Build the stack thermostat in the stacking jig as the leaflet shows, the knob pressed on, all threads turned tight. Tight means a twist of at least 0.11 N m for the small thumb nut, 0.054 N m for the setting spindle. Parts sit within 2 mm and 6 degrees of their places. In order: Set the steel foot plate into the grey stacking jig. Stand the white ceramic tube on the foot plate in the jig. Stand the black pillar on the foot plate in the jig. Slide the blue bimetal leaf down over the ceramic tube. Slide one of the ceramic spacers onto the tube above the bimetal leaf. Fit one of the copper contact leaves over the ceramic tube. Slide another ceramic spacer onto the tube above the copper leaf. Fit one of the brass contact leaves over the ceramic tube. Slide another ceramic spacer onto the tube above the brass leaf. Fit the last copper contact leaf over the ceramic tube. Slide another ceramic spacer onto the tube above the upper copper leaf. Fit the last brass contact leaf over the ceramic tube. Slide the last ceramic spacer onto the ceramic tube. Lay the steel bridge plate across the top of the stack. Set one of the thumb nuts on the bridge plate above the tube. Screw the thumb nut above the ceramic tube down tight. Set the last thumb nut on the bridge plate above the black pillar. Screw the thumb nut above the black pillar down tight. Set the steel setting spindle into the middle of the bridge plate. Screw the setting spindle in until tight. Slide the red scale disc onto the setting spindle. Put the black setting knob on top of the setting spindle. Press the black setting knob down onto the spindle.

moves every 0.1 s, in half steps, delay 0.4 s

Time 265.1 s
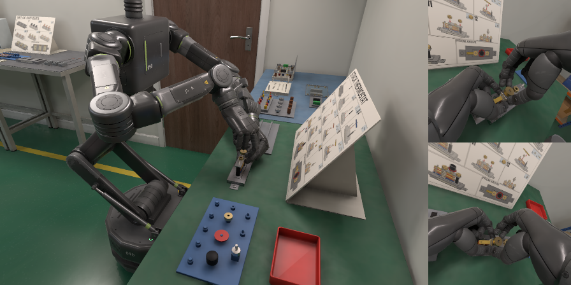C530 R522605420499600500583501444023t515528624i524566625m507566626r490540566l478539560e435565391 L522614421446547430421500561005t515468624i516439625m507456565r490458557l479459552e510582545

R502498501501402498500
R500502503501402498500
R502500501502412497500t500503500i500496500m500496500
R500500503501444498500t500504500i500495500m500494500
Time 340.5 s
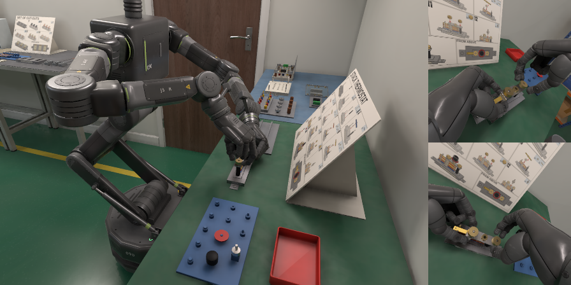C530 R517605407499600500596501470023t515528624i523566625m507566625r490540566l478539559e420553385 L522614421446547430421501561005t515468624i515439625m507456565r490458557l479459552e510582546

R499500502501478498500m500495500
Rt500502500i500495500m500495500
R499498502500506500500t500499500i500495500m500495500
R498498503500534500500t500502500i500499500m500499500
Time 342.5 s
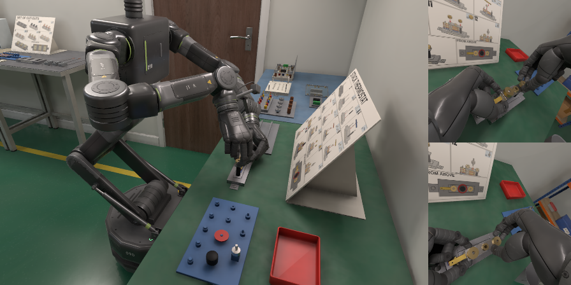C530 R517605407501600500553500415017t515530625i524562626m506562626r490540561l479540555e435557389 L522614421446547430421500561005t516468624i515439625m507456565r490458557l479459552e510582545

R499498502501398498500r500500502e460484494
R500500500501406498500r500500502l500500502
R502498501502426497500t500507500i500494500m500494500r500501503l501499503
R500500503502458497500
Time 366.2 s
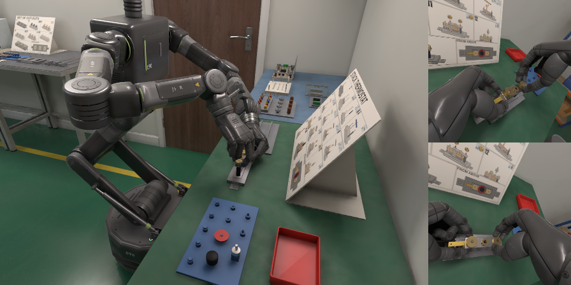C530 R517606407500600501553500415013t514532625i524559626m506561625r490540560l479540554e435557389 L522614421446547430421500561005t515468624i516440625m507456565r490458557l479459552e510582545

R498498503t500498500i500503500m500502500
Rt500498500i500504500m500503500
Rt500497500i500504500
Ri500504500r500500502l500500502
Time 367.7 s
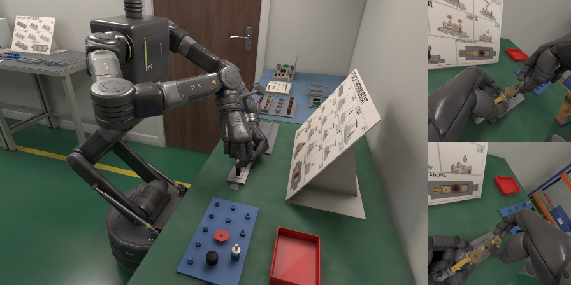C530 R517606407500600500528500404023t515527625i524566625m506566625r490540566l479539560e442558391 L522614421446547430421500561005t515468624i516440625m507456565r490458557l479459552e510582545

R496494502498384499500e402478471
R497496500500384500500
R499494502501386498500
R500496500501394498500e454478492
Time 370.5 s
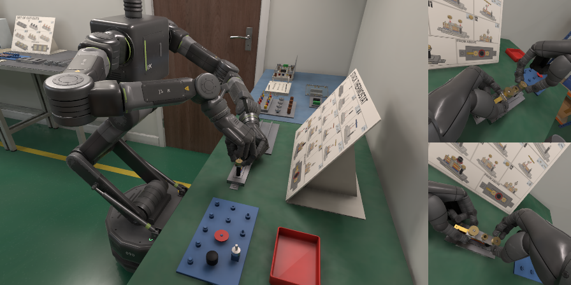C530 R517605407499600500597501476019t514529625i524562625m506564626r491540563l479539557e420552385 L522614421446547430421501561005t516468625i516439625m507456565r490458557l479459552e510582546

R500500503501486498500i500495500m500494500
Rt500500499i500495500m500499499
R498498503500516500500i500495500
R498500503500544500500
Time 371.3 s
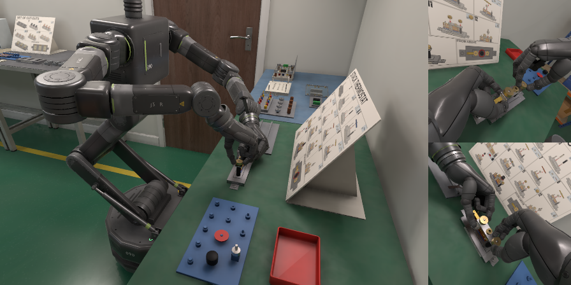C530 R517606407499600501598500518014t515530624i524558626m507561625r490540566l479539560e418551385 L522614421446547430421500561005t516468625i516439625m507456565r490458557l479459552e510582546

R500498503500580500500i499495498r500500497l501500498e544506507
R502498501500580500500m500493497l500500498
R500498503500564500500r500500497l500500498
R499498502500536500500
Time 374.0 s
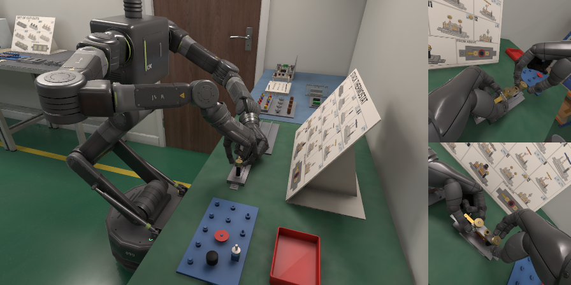C530 R517606407498600500600502507023t515527625i523566625m506566626r490540559l478540553e418551385 L522614421446547430421501561005t516468625i516439625m507456565r490458557l479459552e510582545

R500498503500516500500t500504499i500498499m500498499
R499500502500544500500t501509497i499497498m500496498r500500498l500500499
R498500503500568500500t501510497r500500497l501500497
R498498503500578500500r500500497
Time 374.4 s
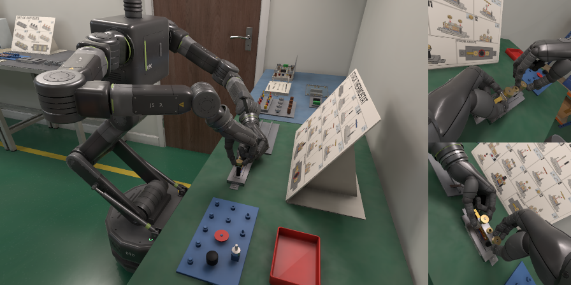C530 R517606407500600500597500524014t515532625i524560626m506561626r490540566l479539559e418551385 L522614421446547430421500561005t516468625i516439625m507456565r490458557l479459552e510582545

R500498503500580500500i499496499r500500497l501500497
R500498503500580500500t502509497m500495498r500500497
R500498503498580499500t502510497i499495499r500500497l500500498e544504507
R500498503498580499500t502511496r500500497l500500498
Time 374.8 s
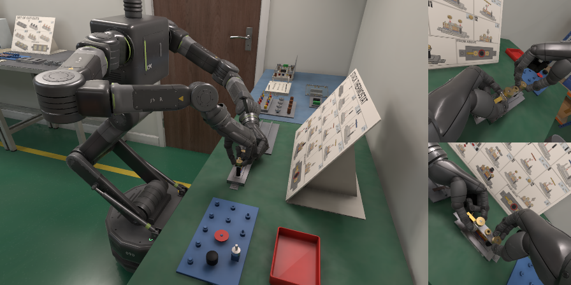C530 R517606407499600501599501488012t515534624i524560625m506561625r490540563l479539557e418551385 L522614421446547430421501561005t516468625i516439625m507456565r490458557l479459552e510582545

R500496503500564500500t501506498i499497499m500497499r500500499l500500499
R499496502500536500500t500499500i500500499m499500500r500500502l500500501
R499494502500492500500i500501500m500501500r500500502
R499492502500444500500t501499500i500502500m500502500
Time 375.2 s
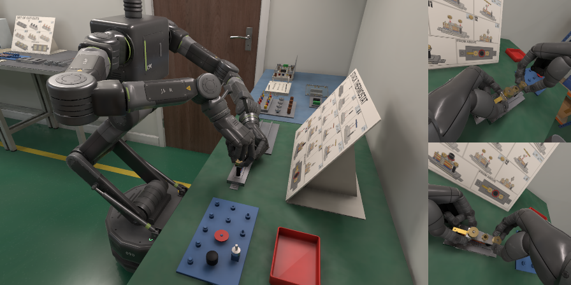C530 R517606407500600500580500440012t515534624i524560625m506561625r490540560l479539554e426552386 L522614421446547430421501561005t516468625i516439625m507456565r490458557l479459552e510582545

R499492502500412500500t501498500i500503500m500503500
R497494500500398500500t500498500i500503500m500503500
R499498502500398500500t500497500i500503500
R499500502501404498500i500502500r500500502l500500502
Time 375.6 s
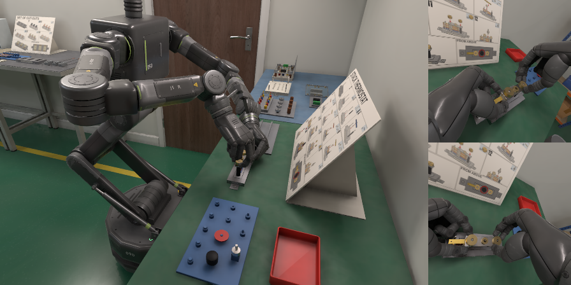C530 R517606407500600500575500434015t514532624i524561625m506562625r491540561l479539555e429553387 L522614421446547430421500561005t516468625i516439625m507456565r490458557l479459552e510582545

R500500503501414498500t500503500i500497500m500497500r500500505l500500504e491494499
R502498501501444498500t500505500i500496500m500495500l500500504
R502498501t500505500i500495500m500495500
Rt501500500i500495500m500495500
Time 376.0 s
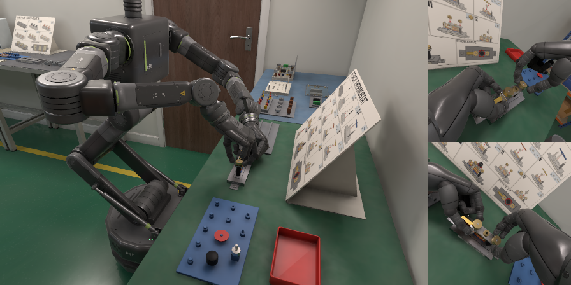C530 R517606407499600500600501500022t515528624i524565625m506565625r491540562l479539556e418551385 L522614421446547430421500561005t516468625i516439625m507456565r490458557l479459552e510582545

R498498503498504499500i500495500m500500499
R498498503500528500500t500503499i500499500m500499499
R498500503500556500500t500509498i499499499m500497499r500500499l500500499
R499498502500574500500t500510498i499498499m500496499r500500497l501500497
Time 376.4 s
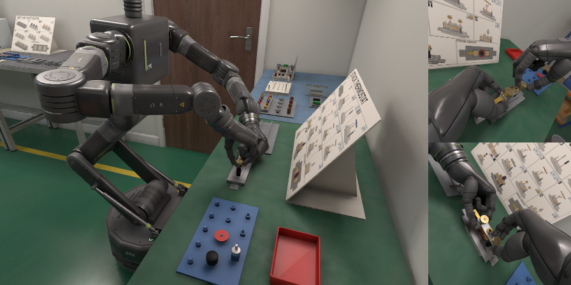C530 R517606407499600501597501524014t515531625i524560625m506561626r491540566l479539560e418551385 L522614421446547430421500561005t516468625i516439625m507456565r490458557l479459552e510582545

R499498502498580499500t501509498m500495498
R499498502500580500500t502509498i499497499m500494498r500500497l501501497
R500498503500580500500r500500497e538506505
R500498503500580500500i499496499l500500498
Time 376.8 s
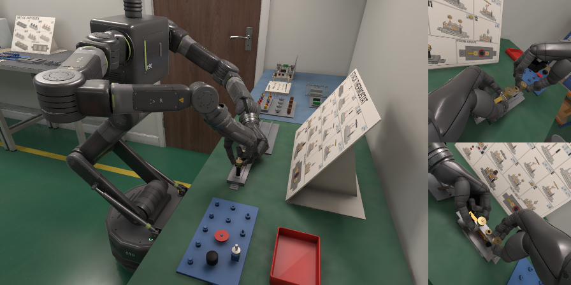C530 R517606407499600501600501495012t514533624i524559625m506561626r491540565l479539558e418551385 L522614421446547430421501561005t516468625i516439625m507456565r490458557l479459552e510582545

R500498503500576500500t502509497r499500497l500500498
R499498502500550500500t503511497i499497499m499492497l500500498
R497498500500524500500t505511496m499491496r500501497l500501498
Rl500501498
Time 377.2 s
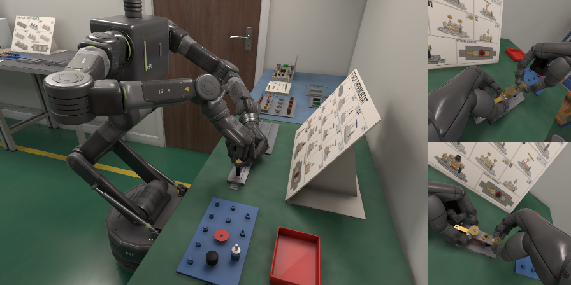C530 R517606407500600501584500445012t513533624i524559625m507562626r491540561l479540555e425552386 L522614421446547430421500561005t516468625i516439625m507456565r490458557l479459552e510582545

Rr500501498
Rt505511497l500501499
Rt501504499i500499499m500498499
R500496503t498498500i500499500m500503501r500500501l500500501
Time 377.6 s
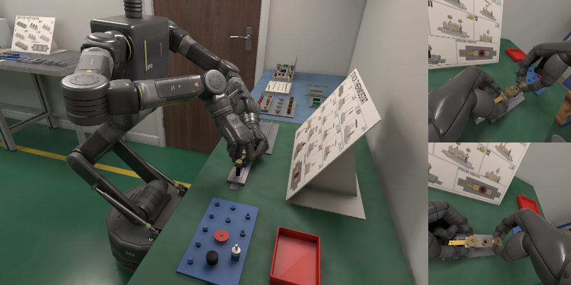C530 R517606407501600501569500428013t513533624i523558625m507563626r490541558l479541552e429553387 L522614421446547430421500561005t516468625i516439625m507456565r490458557l479459552e510582545

R500496503500474500500t498498500i500501500m500504501
R499496502499430502500t498498500m500504501
R497496500500400500500t499498500i500502500m500503500e432476485
R497496500500396500500t499497500i500503500m500503500
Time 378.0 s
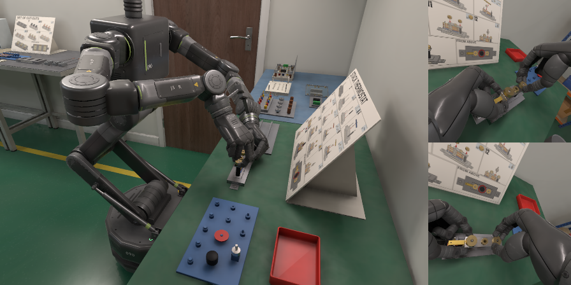C530 R517606407500600501569500428013t515533624i524559625m507561625r490541557l478541552e429553387 L522614421446547430421501561005t516468625i516439625m507456565r490457557l479459552e510582545

R499496502501404498500t500496500i500504500m500503500
R500498503500424497500t502504501i500499500m500494500r500499508l501498507
R500498503500456497500i500499500m500493499
R499500502i500499500m500493499l500499505
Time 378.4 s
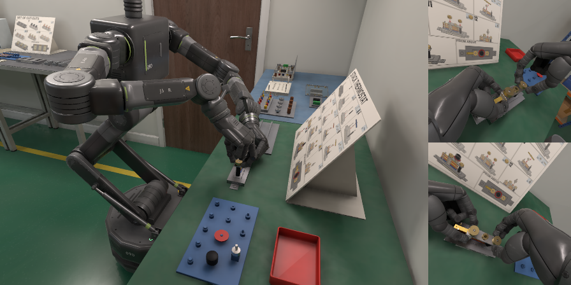C530 R517606407499600501596501473019t513530624i524562625m507566626r490541558l478541553e420550385 L522614421446547430421501561005t516468625i516439625m507456565r490457557l479459552e510582545

Rt501501500i500501500
Rt501509497i499496499m499495498
Rt502519493i499491497m499492496r500500497l500500497
R498498503500510500500t502526490i498487496m499488494l501500497
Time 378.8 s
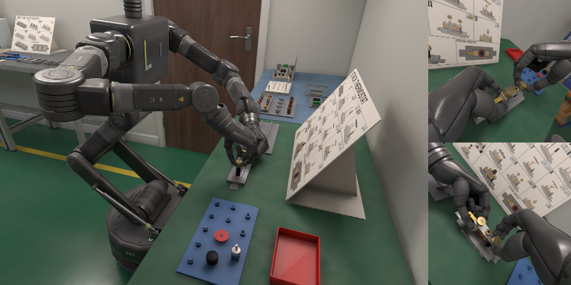C530 R517606407500600500600500507015t514532625i524562625m507561626r490540565l479539559e418550385 L522614421446547430421500561005t516468625i516439625m507456565r490457557l479459552e510582545

R499498504500530500500t501519493i499491497m500491496r500500497
R499498504500548500500r500500497l501501498
R501498506500558500500l501500498
R501498506500558500500t504520493m499490496r500500497l500500498e525498503
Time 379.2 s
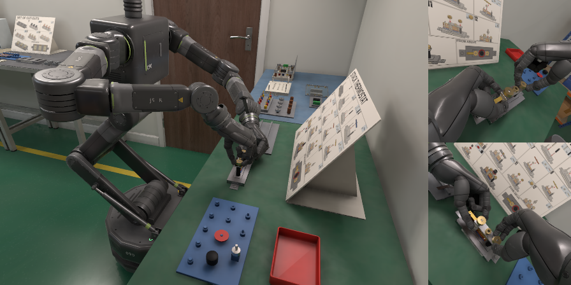C530 R517606407500600500600500505010t515535624i524560625m506560625r490540563l479539557e418550385 L522614421446547430421500561005t516468625i516439625m507456565r490457557l479459552e510582545

R502498504500558500500r500500497l500500498
R500498503500558500500t507523491i498492497m499488494l500500498
R500498503500560500500t507525489i498490496m500486493r500501498l500501498
R500498503500550500500t508526489m499484493
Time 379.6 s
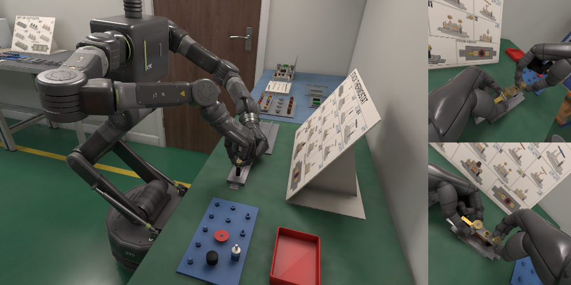C530 R517606407500600501596500472010t512535624i524559624m506560625r490540560l479539555e420550385 L522614421446547430421500561005t516468625i516439625m507456565r490457557l479459552e510582545

R500498503500530500500t509526489m499483492r499501498l500501499
Rt511525490i497491497m498482491r499501499l500501499
hold
Rt512526489m499481491r500502499l500501499
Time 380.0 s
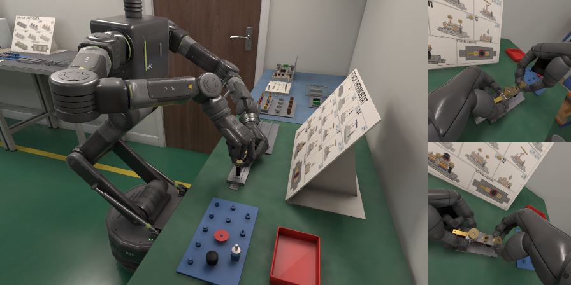C530 R517606407500600501582500442010t510535623i524558624m507563626r491540558l479540552e425551386 L522614421446547430421500561005t516468625i516439625m507456565r490457557l479459552e510582545

Rt510521492i499493497m500485493r500501499
Rt503508498i500497499m500494498
R498496503500496500500t498500500i500499500m499501500r500499501l500499501
R497496500500462503500t499499500i499501500m499502500r500499501
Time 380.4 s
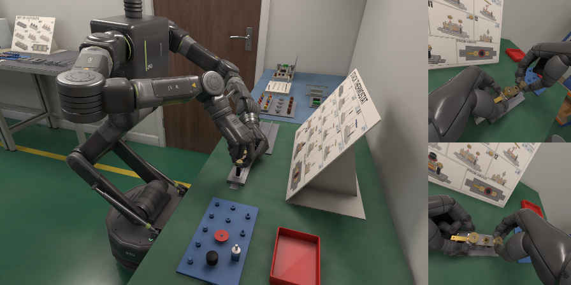C530 R517606407501600500577500436010t510535624i523558625m506563626r490542556l478542551e428551386 L522614421446547430421500561005t516468625i516439625m507456565r490457557l479459552e510582545

R496494499500422503500t500499500i499502500m500503500
R497494498500402500500t500498499i500502499m500503500e441482489
R498496499500402497500t500495500i500505500m500504500r500500501
R500496500500420497500t505500501i500502501m501493499r500499509l501498508
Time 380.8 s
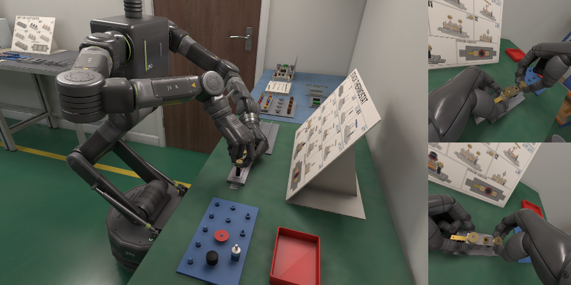C530 R517606408500600501581500442013t509533624i524559625m506564626r490541557l478541552e426551386 L522614421446547430421500561005t516468625i516439625m507456565r490457557l479459552e510582545

R502498501501452498500t506500501i500503501m501493499
R500498503t504500500m500493499
Rm500494500
Rt501508498i500496499m500497498
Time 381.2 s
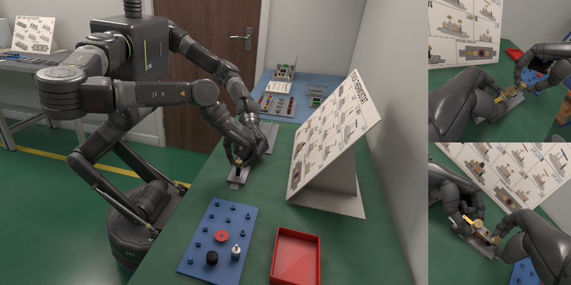C530 R517606407499600500600501499020t511530624i524564625m506566626r490541560l478540554e418549385 L522614421446547430421501561005t516468625i516439625m507456565r490457557l479459552e510582545

Rt502515496i499492498m500495497r500500497l501500497
R498498503500508500500
R499498504500526500500m499492497r500500497
R499498504500546500500t502515496i499495499m499491496r500500497l501500497
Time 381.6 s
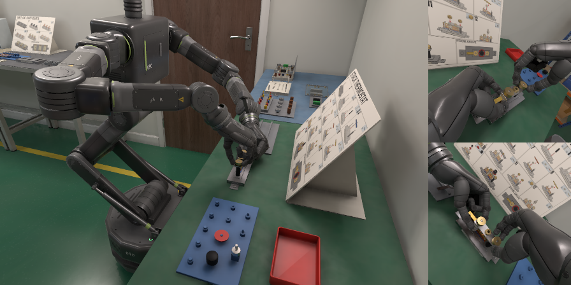C530 R517606407500600501600500507018t514530624i524565625m506559626r490540566l479539560e418549385 L522614421446547430421500561005t516468625i516439625m507456565r490457557l479459552e510582545

R499498504498556499500t502518494i499493498m499489495
R500498503498558499500t503521492i499493497m499488494r500500497l500500498e520498502
R502498504500558500500t504523491i499492497m499486493r500501497l500500498
R502498504500560500500t506525490i498491497m500485493l500500498
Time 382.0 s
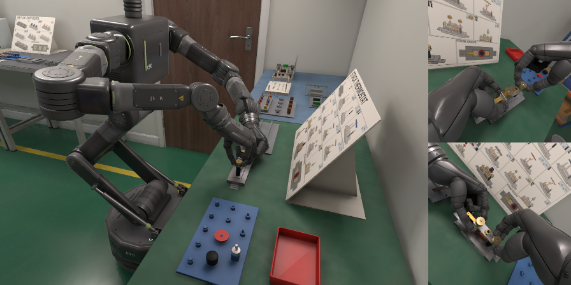C530 R517606407499600501600501492012t514533624i523560624m506560625r490540562l479539556e418549385 L522614421446547430421500561005t516468625i516439625m507456565r490457557l479459552e510582546

R500498503500560500500t506522492i498493498m500485493r500501498l500501498
R499498504500552500500t508525490i498493497m499483492r500501498
R500498503500532500500t509525490l500501499
R499498502t511525490i499494498m499482491r499501499l500501499
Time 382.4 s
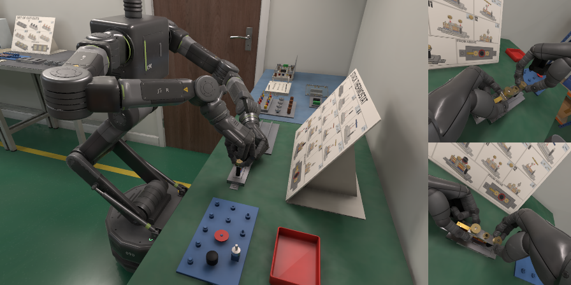C530 R517606407500600501592500460010t511534623i524558624m505561626r490541559l479539554e421549385 L522614421446547430421500561005t516468625i516439625m507456565r490457557l479459552e510582546

Ri499495498m499481490r499501499l500501499
hold
Rt510522492i499495498m500483492r500501499l500501500
Rt504509498i500498500m501492497
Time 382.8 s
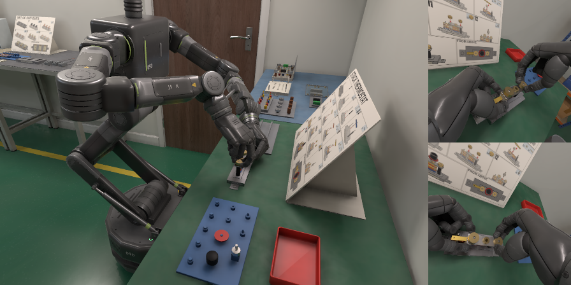C530 R518606408501600500577499436010t509534623i523557623m506562626r490542557l478540552e428550386 L522614421446547430421500561005t516468625i516439625m507456565r490457557l479459552e510582545

R499496502502498501500t499500500i500499500m501500500r500499500l500499500
R499494502500466503500t499499500i499500500m500501500
R496494499500426503500t500499500i499502500m501502500
R496494499500402500500t501498500i500503500m501503500e439480488
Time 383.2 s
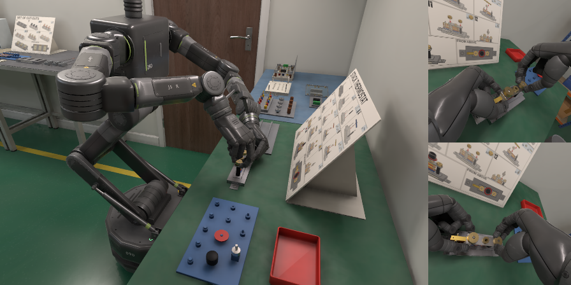C530 R517606407501600500577500436011t511534623i523558624m506563626r490543556l478542551e428550386 L522614421446547430421501561005t516468625i516439625m507456565r490457557l479459552e510582545

R496496499501402498500t500497500i500504500m500505500
R500496500500416497500t505500501i501503501m500493499r500499510l501499509
R502498501500448497500i501503501m500493499
Rt504501500m500493499
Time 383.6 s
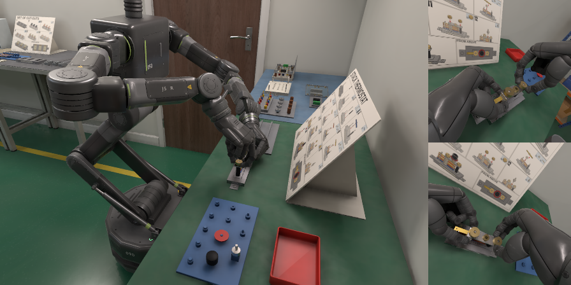C530 R517606407498600501595502469016t510532624i523561625m506565626r490541556l478540551e421549385 L522614421446547430421500561005t516468625i516439625m507456565r490457557l479459552e510582545

R499500502501496498500t502503499i500499500m500498499
R498498503t502511497i499495499m500495498r500500499l500500499
Rt502515496i499493498m500494497r500500497l501500497
R499498504500506500500
